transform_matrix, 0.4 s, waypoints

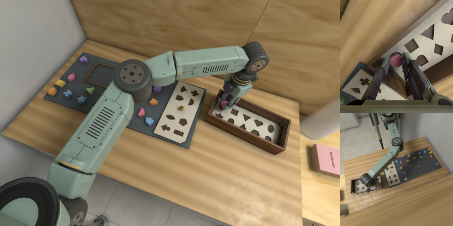R 786 -335 53, 0 0 -100, -75 -66 0, 31. Base. Camera 313 -213 660, 48 12 -87, 33 -94 5
matrix: 0.664 -0.748 -0.001 0.786 -0.748 -0.664 -0.003 -0.335 0.002 0.003 -1.000 0.053; gripper: 0.031
base: 0.000 0.000 0.000

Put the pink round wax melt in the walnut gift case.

matrix: 0.665 -0.747 0.002 0.786 -0.747 -0.665 0.004 -0.335 -0.002 -0.004 -1.000 0.047; gripper: 0.000
base: -0.001 0.000 0.000
